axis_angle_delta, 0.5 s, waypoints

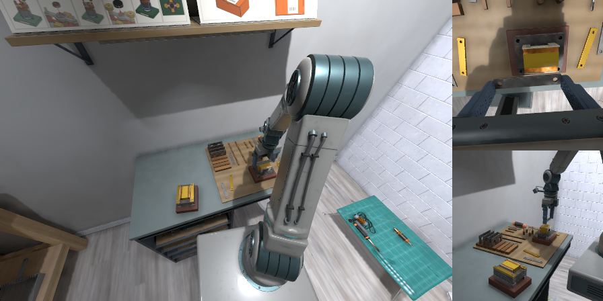R 436 -130 153, 0 0 -100, 15 -99 0, 96. Base. Camera 1 137 748, 67 -11 -73, -17 -99 0

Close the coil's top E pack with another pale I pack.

position: -1.4 -2.7 -6.1; rotation: 0.16 -0.06 -0.99 1.1; gripper: 9.3
